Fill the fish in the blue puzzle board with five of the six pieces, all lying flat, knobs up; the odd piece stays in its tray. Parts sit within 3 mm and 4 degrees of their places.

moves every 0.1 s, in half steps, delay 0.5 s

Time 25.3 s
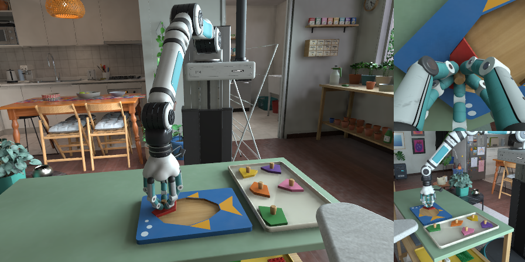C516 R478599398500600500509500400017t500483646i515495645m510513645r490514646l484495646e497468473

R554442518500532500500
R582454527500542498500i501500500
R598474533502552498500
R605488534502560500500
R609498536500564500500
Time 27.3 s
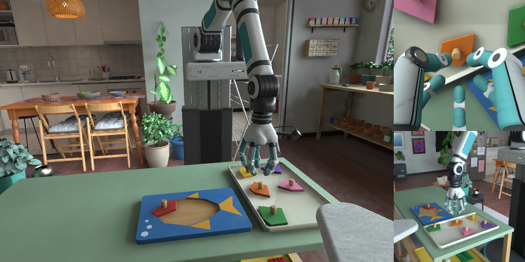C516 R553586422500600500402500478043t500470647i528491647m517524647r483524647l472491647e538440480

hold
hold
R496498500
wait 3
R498514502t500504500i497501500m498497500r502497500l504501500
R498532502t500502499i497501499m498497499r502497499l504501498
R498540502t500506498i491503497m495492497r505492497l510503496
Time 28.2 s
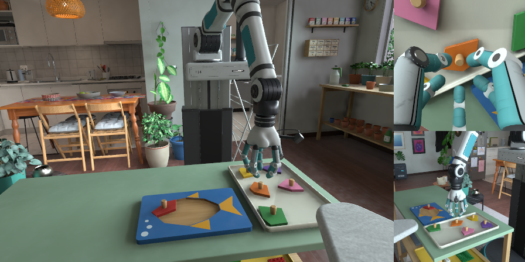C516 R554587422499600500402499478043t500470647i528491647m517524647r483524647l472491647e538442480

R500536502t500502500i498501500m499498500r501498500l503501500
R498530504t500503501i497501501m498497501r502498501l502501501
R498520502t500504501i497501502m498498502r502498502l502501502
R498512500t500507501i493502501m496494501r504494501l506502501
R498506500t500509500i491503500m497496500r504494500l509503500
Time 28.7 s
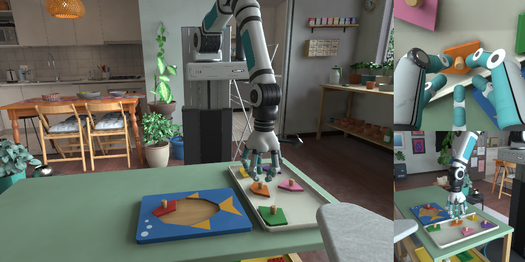C516 R554594422499600500402499478033t500474645i523493645m514519645r486519645l478493645e539446478

R498504502t500505500i494502500m496495500r504495500l506502500
R498500502t500504499i496501499m497496499r503497499l504501499
Rt500505497i493502496m495493496r505494496l506502496
Rt500508496i488504493m493490493r507490493l511504493
Rt500512494i483506490m490486490r510486490l516505490
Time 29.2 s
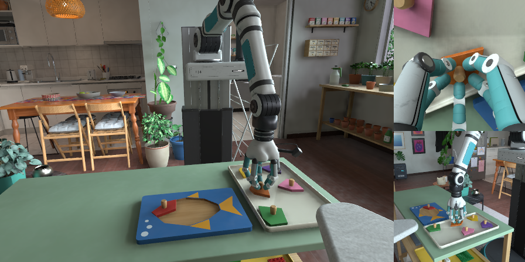C516 R554598422499600500402499478022t500481647i518494647m511515647r489515647l482494647e539450477

R498496502t500511494i483506490m490486490r510486490l516505490
R498488502t500511494i484505490l516505490
R498480502
R498466502
R498456500
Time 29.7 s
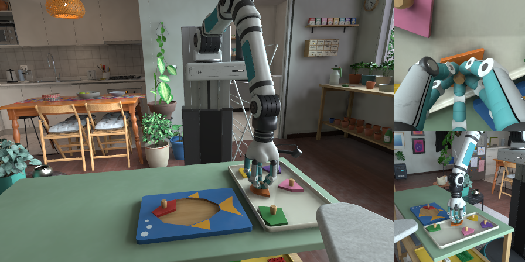C516 R554599422499600500402499478011t500487645i513496646m508511645r492511645l487496645e539451477

R498458500
R498466502
R498480502
hold
hold
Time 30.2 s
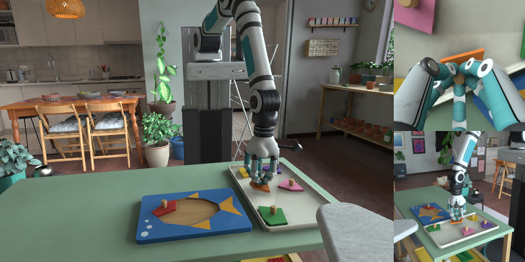C516 R554592422500600499402499478010t500487646i512496646m508511645r492511645l487496645e539445478

hold
R490496497500488500500
R481492492500476500500
R475490489500464498500
R474492487500454498500
R468492484500442500500
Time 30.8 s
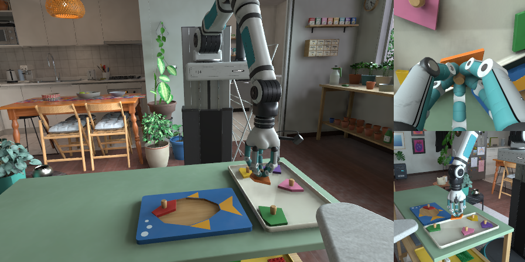C516 R554588422499600500402499478010t500487646i512496646m508511645r492511645l487496645e538442480

R460490480500432500500
R455490479500428500500
R453492477500428500500
R449492474500428500500
R446494472500428500500
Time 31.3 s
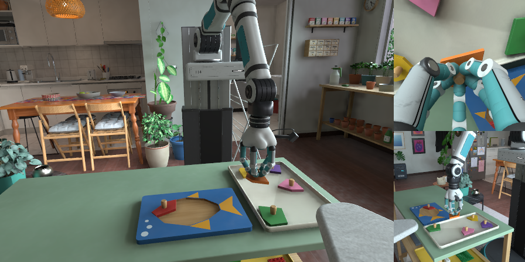C516 R548587418500600500417500445010t500487646i512496646m508511645r492511645l487496645e534442479

R446494472500428500500
R449496476500428502500
R449496476498428500500t500511493m491488491
R453498477500426500500
R455498477500426500500
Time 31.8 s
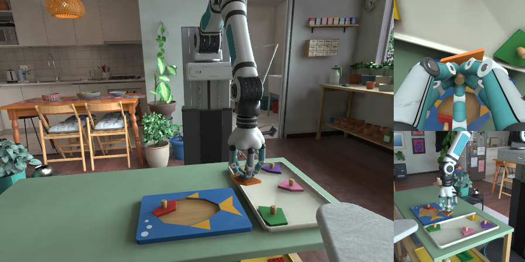C516 R536585412500600500462500407010t500487646i512496646m508511645r492511645l487496645e527444477

R459500478500428500500
R460502480498428500500
R464506482498428500500
R466508486500428500500
R470512487500428500500
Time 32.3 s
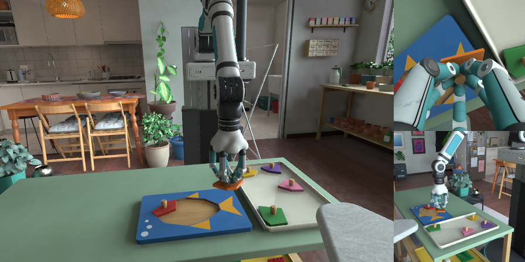C516 R523585405500600500528500404010t500487645i512496646m508511645r492511645l487496645e520448475

R476514487498428500500
R481518492500428500500
R485518494500436500500
R490518497498446500500
R492516499498460500500
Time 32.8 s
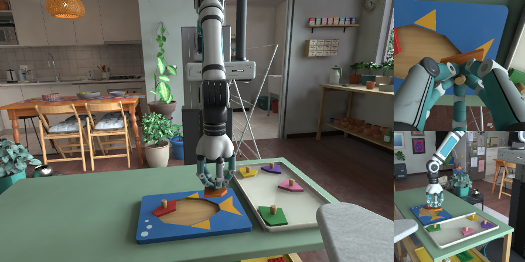C516 R514586400500600500581500442010t500487645i512496646m508511645r492511645l487496645e515453473

R494514501500474500500
R496512500500488500500
R498508500
R498506502
R498504502
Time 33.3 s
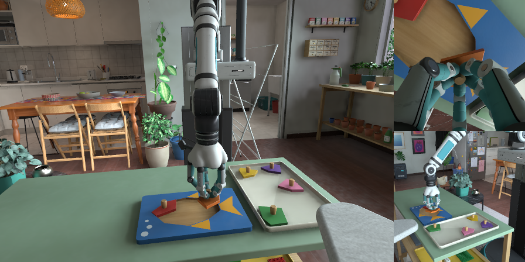C516 R510592397500600500600500498010t500487645i512496646m508511645r492511645l487496645e513459472

R498502502
Rr508486491
hold
hold
R500500500
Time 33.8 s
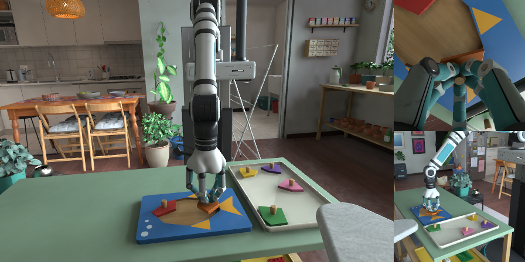C516 R509595397500600500600500504010t500487645i512496646m508511645r492511645l487496645e513462471

R500502500500498500500
R500506502
R500508502
R500508502
R500508502
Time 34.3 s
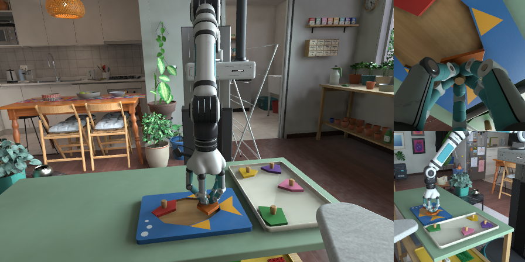C516 R509595397500600500600500504010t500487645i512496646m508511645r492511645l487496645e513462471

R502504504
R502502504
R502498502
hold
hold
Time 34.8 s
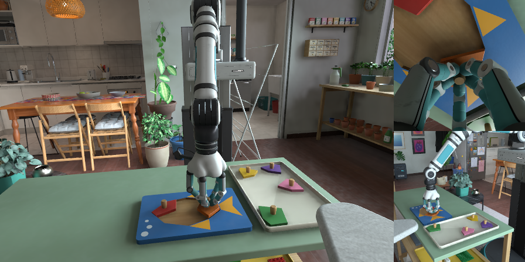C516 R510597397500600500600500505010t500487645i512496646m508511645r492511645l487496645e513464471

hold
R498500502t500506497i491502495m495494496r505493496l508502496
R498502502t500499500i499500500m500499500r500499500l501500500
Ri501500500m500501500r500501500l499500500
R500500500m500501500
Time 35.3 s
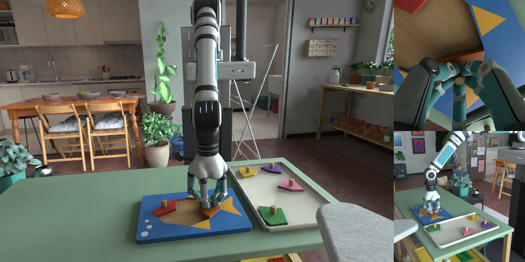C516 R510598397500600500600500505010t500487645i512496646m508511645r492511645l487496645e513465471

Rt500500499i501500499m500501499r499501499l499500499
Rt500499499m501501499
Rt500495500i505498500m503504500r496504500l495498500
R498494502t500489501i510497501m506507501r495507501l491497501
R498482502t500488501i512496501m507510501r493510501l488496501
R500466502t500490501i510497501m506508501r494509501l490497501
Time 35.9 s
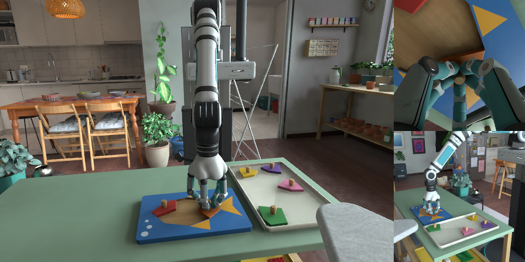C516 R510599397500600500600500505014t500485646i514495646m509513646r491512646l485495646e513465471

R508452501i506498500
R518444500m502503500
R540442493
R561448489500502500500m501501500
R579466485
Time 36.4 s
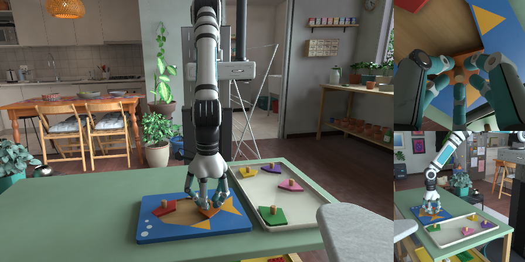C516 R510596397500600500600500505037t500472646i525492647m515521646r485521646l475492646e513462471

R589484484
R592496481
R592498481
R585502484
R575504487
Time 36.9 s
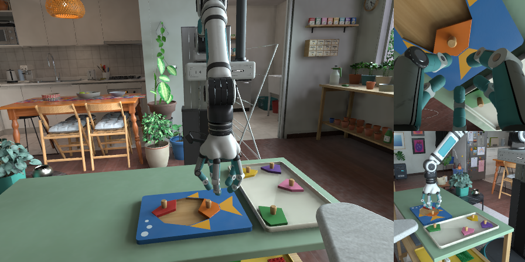C516 R523583395500600500600500504044t500470647i528491646m517524646r482524647l472491647e520454473

R559510491
R545512493
R528514497500502498500
R512514499
R502508500
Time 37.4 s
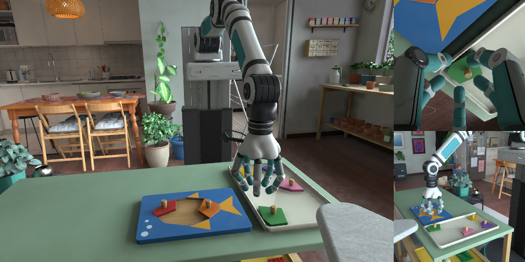C516 R546583390500600500600500504044t500470647i528491646m517524646r482524647l472491647e532462472

hold
hold
R498498502
R498500502t500502500i499500500m499499500r501498500l502500500
R498514502t500505500i496501500m498496500r503496500l504501500
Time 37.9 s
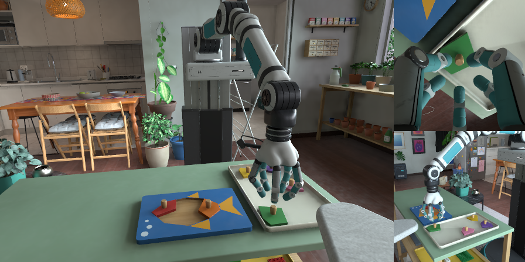C516 R554587388500600501600500503044t500470647i528491646m517524646r482524647l472491647e536468472

R498530502r503496500l505501500
R498538504t500505500i496502500m497496500r503496500l505502500
R498536502t500505500i496502500m497496500r503495500l505502500
R498530502t500505500i496502500m497496500r503496500l505502500
R498522502t500506500i494502500m496495500r504495500l506502500
R498512502t500505500i492502500r504495500l505502500
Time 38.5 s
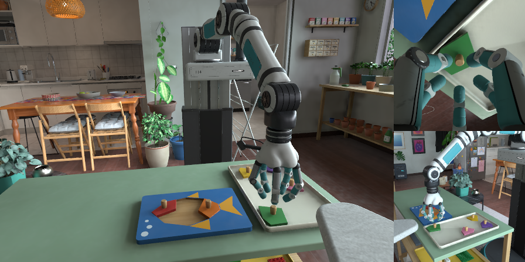C516 R554590388500600500600500503037t500474647i526492647m516522646r484521647l475492647e536471472

R498506502t500505500i495501500m497496500r504495500l505502500
R498502502t500505500i495501500m497496500r503495500l506502500
Ri496501500m497496500
Rt500503499i495502498m497496498r503496498l505501498
Rt500506497i491503495m495493495r506492494l509502495
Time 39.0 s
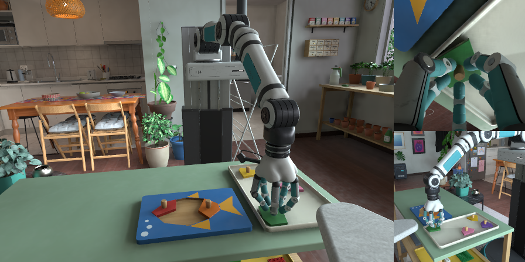C516 R554598388500600500600500503023t500481647i520494647m512517647r488516647l481494647e536478471

Rt500509494i487504492m493490492r509488491l513504491
R498492502l512504492
R498484502
R498472502
R498460502m493491494r508489492
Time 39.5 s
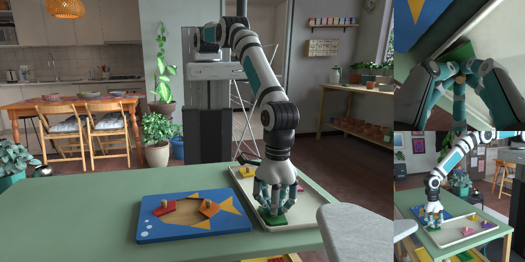C516 R554599388500600500600500503013t500486647i514495647m509512647r492511647l487496647e536479471

R498454502t500509495i487505492m493490493
R498460502m492490493r509488491l512504492
R498474502
R498486502i486505492l513504492
Ri486505491m492489492r509487491
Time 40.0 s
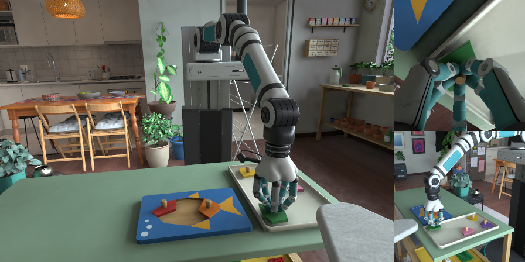C516 R554595388500600500600500503011t500487646i513495646m508511645r492510646l488496646e536474472

Rt500510494l513505492
Ri485505490r509487490
R490496503500506500500m491488492r510486490l514505491
R475492507500516500500t500511494
R457488513500530500500i484506490m491488491r510486489l515505491
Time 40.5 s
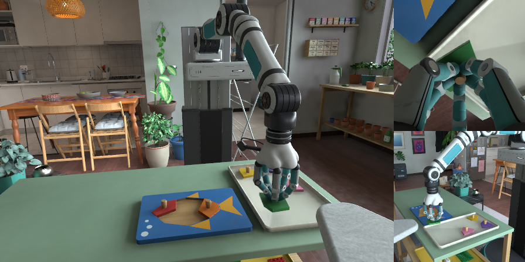C516 R554588388500600500600500503011t500487646i513495646m508511645r492510646l488496646e536469472

R440486517500544500500
R426486521500556500500
R416488522500566500500
R410490524500572500500
R406492525500574500500
